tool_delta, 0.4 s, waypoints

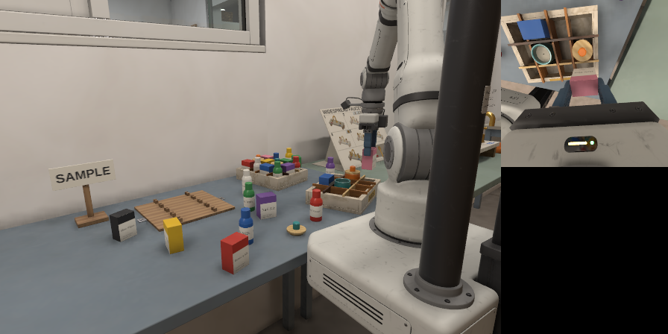R 377 220 1002, 0 100 0, 56 0 83, 47. Base. Camera 368, -1 25 97, 100 3 0

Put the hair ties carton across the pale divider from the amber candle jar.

R500499557500500500490 B501500500
